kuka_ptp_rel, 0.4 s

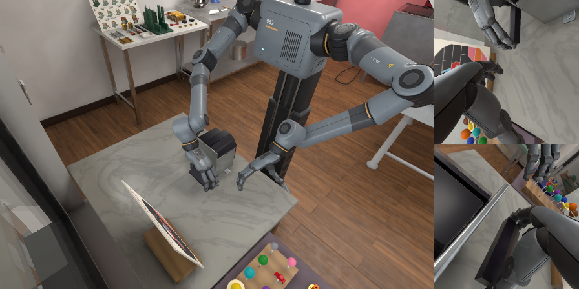R joints 48 16 -58 64 78 -52 -55, 568 59 63, 6 1 -100, -3 100 1, 96, tips 17 -17 119, 30 117 118, 6 114 121, -18 106 121. L joints 63 82 -115 123 -5 -41 65, 470 269 133, 22 43 -88, -77 63 12, 96, tips 16 31 111, 31 -124 111, 6 -125 113, -20 -125 109. Torso joints 854. Base. Camera 991 535 854, -52 -50 -69, -73 68 6

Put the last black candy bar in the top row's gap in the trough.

R: PTP_REL {A1 -0.44, A2 2.80, A3 0.28, A4 5.38, A5 -2.87, A6 0.21, A7 6.46}
L: PTP_REL {A1 -0.34, A2 0.92, A3 -0.07, A4 1.22, A5 -1.13, A6 -0.60, A7 0.35}
